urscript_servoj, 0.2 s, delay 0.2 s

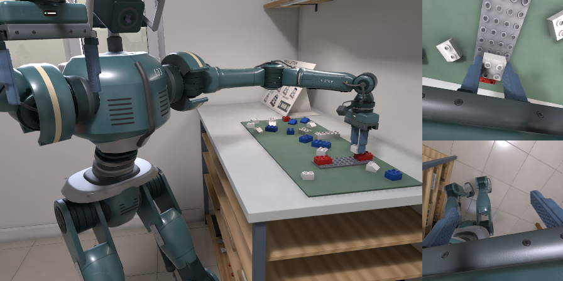R joints -7 130 42 110 -41 100 -138, 314 -273 1194, 0 0 -100, 0 -100 0, 110. L joints 85 71 -87 60 -90 88 -136, 459 588 897, 0 -1 -100, -81 58 0, 31. Torso joints 353. Base. Camera 827 -465 1266, -67 68 -31, 72 69 -4
servoj([-0.1157, 2.2627, 0.7265, 1.9173, -0.7199, 1.7521, -2.4049]) # right
rq_move(0) # right
servoj([1.4834, 1.2399, -1.5242, 1.0558, -1.5691, 1.5305, -2.3796]) # left
rq_move(184) # left
set_torso([0.353])
set_base([0.000, 0.000, 0.0000])

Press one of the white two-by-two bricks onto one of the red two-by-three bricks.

servoj([1.4702, 1.2394, -1.5246, 1.0505, -1.5583, 1.5216, -2.3967]) # left
rq_move(255) # left
